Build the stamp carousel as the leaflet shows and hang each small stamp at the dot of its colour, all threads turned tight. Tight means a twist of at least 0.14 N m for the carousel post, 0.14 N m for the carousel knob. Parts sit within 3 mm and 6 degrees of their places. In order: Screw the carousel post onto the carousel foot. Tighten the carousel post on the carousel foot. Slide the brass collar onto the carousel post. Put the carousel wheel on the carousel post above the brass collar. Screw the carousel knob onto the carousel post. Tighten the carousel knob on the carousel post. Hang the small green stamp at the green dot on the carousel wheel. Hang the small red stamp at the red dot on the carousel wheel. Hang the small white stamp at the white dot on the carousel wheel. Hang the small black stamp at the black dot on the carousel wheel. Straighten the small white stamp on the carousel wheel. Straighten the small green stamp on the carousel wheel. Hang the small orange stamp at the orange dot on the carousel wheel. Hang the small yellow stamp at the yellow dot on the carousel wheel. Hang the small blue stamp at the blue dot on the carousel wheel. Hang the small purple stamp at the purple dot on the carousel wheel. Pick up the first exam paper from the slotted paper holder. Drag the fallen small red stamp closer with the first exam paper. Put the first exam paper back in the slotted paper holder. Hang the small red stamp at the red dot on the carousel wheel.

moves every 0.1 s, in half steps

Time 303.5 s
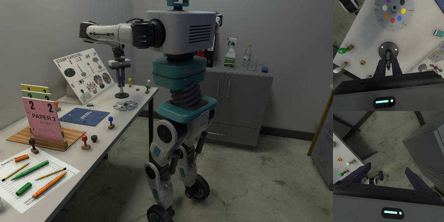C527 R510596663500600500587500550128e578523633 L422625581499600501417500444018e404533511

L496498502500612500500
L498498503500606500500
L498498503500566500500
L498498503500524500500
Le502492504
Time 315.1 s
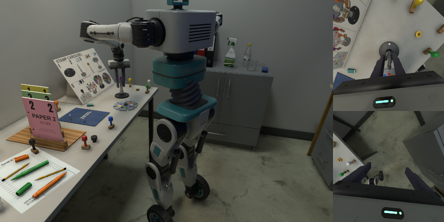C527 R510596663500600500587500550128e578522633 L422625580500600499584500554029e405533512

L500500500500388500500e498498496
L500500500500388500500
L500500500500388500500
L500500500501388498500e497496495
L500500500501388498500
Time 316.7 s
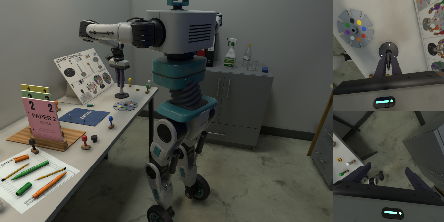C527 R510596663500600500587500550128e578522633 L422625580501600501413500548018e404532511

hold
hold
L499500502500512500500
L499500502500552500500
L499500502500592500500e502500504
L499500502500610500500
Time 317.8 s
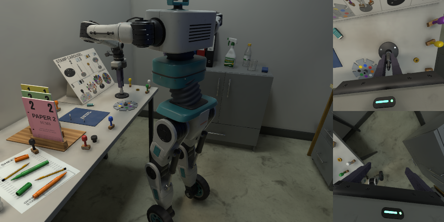C527 R510596663500600500587500550128e578522633 L422625581501600499535500594018e405533512

L500500497500612500500
L500500497500612500500e500500500
L498500496500612500500
L498500496500612500500e500496500
L497500495500612500500
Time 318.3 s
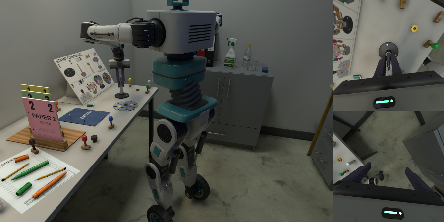C527 R510596663500600500587500550128e579522633 L422625581500600499597500526018e405533513

L497502495500612500500
L497502495500610500500e498500499
L495502496500610500500
L495502496500612500500
L494502495500612500500e497496495
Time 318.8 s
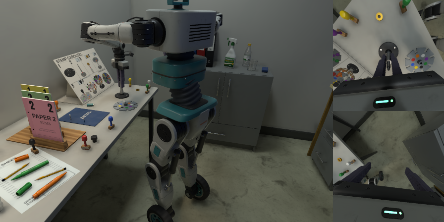C527 R510596663500600500587500550128e578522633 L423625581499600499562500422018e405534512

L492502497500612500500
L494502498500612500500
L494502498500612500500
L493502499500612500500e496498492
L493502499500612500500
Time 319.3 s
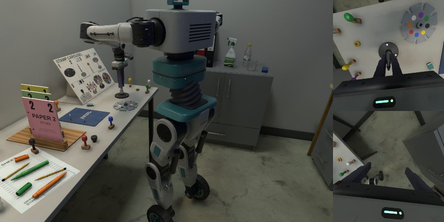C527 R510596663500600500587500550128e578522633 L423625581499600500462500407018e405533512

L493502499500612500500
L494502501500610500500e498498499
L494502501500610500500
L494502501500612500500
L496502502500602500500e500500500
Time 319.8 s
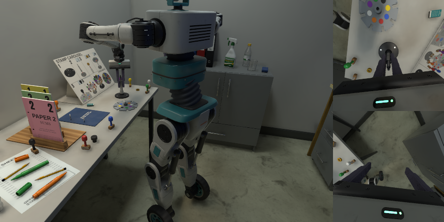C527 R510596663500600500587500550128e578522633 L422625580500600501401500487018e404534511

L496502502500560500500
L496502502500520500500
hold
hold
L500500500500500500500
hold
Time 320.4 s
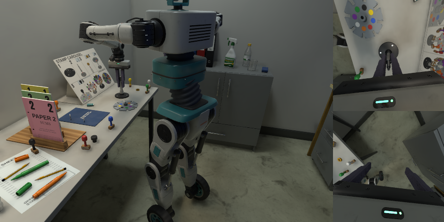C527 R510596663500600500587500550128e578522633 L422625580500600501401500515018e404533511

hold
hold
L500500500500498500510
hold
L500500500500500500500
hold
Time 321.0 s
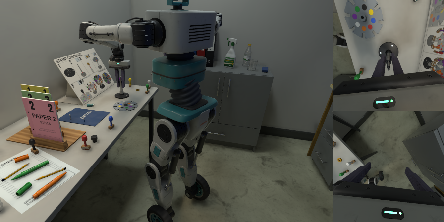C527 R510596663500600500587500550128e578522633 L422625580500600501401500514028e404533511

hold
hold
L500500500500494500500
L499502502500456500500
L497502500500414500500
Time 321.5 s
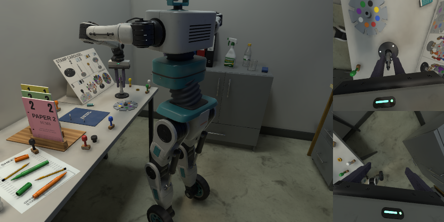C527 R510596663500600500587500550128e578522633 L422625581500600501400500491028e404534511

L497500500500394500500e500498500
L500500500500388500500
L500500500500388500500e502494504
L500500500500388500500
L500500500500388500500
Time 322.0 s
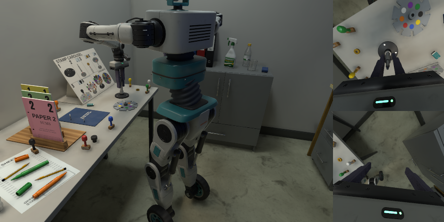C527 R510596663500600500587500550128e578522633 L422625580499600501458500409028e404533511

L500500500500388500500e502500504
L500500500500388500500
L500500500500388500500
L500500500500388500500e502498501
L498500499500388500500
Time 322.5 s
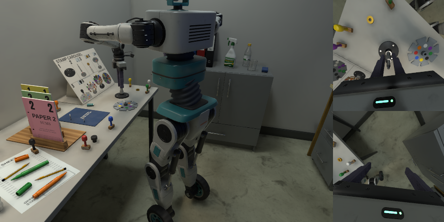C527 R510596663500600500587500550128e578522633 L422625580499600500558500419028e405533512

L500500500500388500500
L501502498500388500500e502498507
L501500498500388500500
L501498498500388500500
L500498500498388499500e502496501
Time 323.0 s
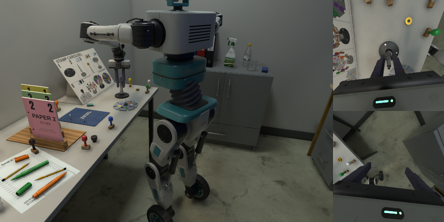C527 R510596663500600500587500550128e579523633 L422625580500600499599500511028e405533512

L500500500498388499500
L502500501500388500500
L500502500500388500500
L500500500500388500500e498496499
L500500500500388500500
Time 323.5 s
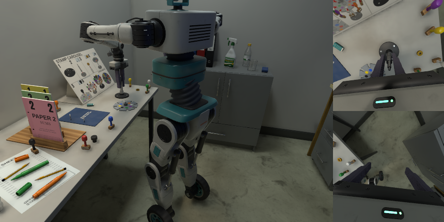C527 R510596663500600500587500550128e578522633 L422626580501600499539501592028e405533512

L502500501500390500500
L500500500500390500500e498496496
L500500500500388500500
L499498502500388500500e498494496
L500502500500388500500
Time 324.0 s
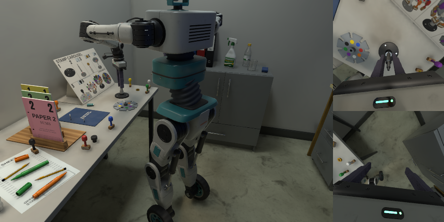C527 R510596663500600500587500550128e578522633 L422625581501600500440500580028e404532512

L500500500500392500500e500494503
L500500500500430500500
L500500500502474501500
hold
hold
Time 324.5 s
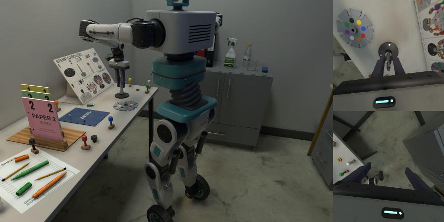C527 R510596663500600500587500550128e579522633 L422626580500600501412500548028e404531511

L499498502500502500480
hold
hold
hold
hold
hold
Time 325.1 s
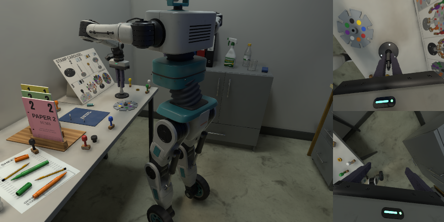C527 R510596663500600500587500550128e579522633 L422625580501600501413500549018e404531511

L499500502500504500500
L499500502500542500500
L499500502500586500500
L499500502500606500500e502500501
L500500500500612500500
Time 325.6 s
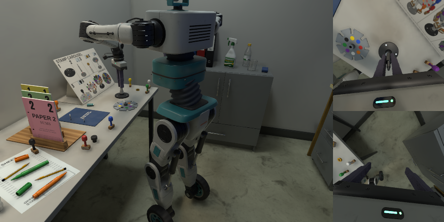C527 R510596663500600500587500550128e578522633 L422625580501600501449500586018e404532511

L500500500500612500500
L500500500500612500500e502502504
L500500497500612500500
L500500497500612500500
L500500497500612500500e502500504
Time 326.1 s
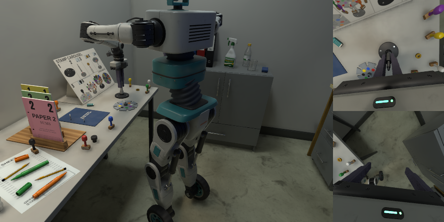C527 R510596663500600500587500550128e578522633 L422625581501600499550500587018e405533512

L500500497500612500500
L498500496500612500500
L498500496500612500500e498500496
L498500496500612500500
L497500495500612500500
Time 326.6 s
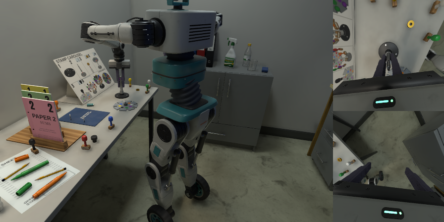C527 R510596663500600500587500550128e578522633 L422625581500600499600500499018e405534513

L497500495500612500500e498496499
L495500496500612500500
L495500496500612500500
L494500495500612500500e495498491
L492500497500612500500e497494495
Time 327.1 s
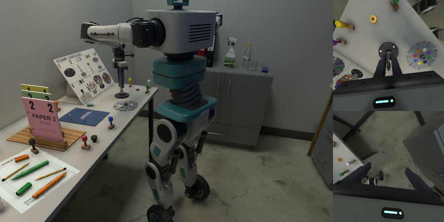C527 R510596663500600500587500550128e578522633 L423625581499600499548500412018e405533512

L492500497500612500500e497496495
L494500498500612500500e496500492
L493500499500612500500
L493500499500612500500
L493500499500612500500e497498495
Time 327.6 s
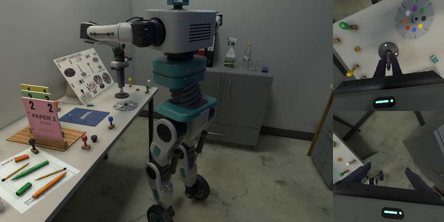C527 R510596663500600500587500550128e578522633 L423626580499600501447500415018e405534511

L494500501500612500500
L494500501500612500500
L494500501500612500500e498498496
L496500502500606500500
L496498502500568500500
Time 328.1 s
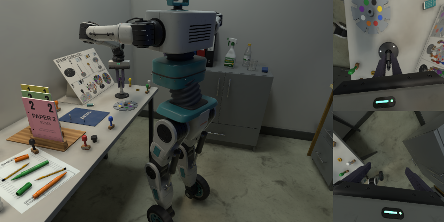C527 R510596663500600500587500550128e578522633 L422626580500600501400500494018e404534511

L496498502500526500500
hold
hold
L500500500500500500500
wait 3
L500500500500500500510
hold
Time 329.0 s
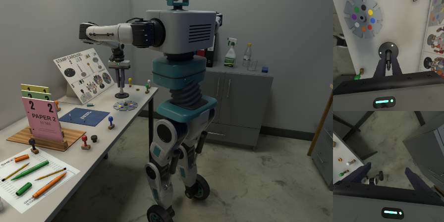C527 R510596663500600500587500550128e578522633 L422626580500600501401500515018e404534511

hold
hold
L500500500500498500500
L499500502500464500500
L497500500500420500500
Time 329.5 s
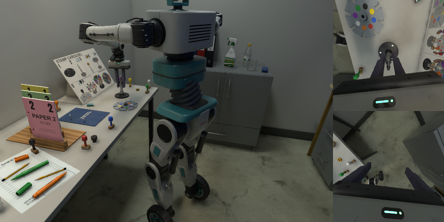C527 R510596663500600500587500550128e578522633 L422626580500600501401500512028e404534511

L497500500500396500500e500498500
L499500502500388500500
L500498500500388500500
L500500500500388500500e502496504
L498500499500388500500
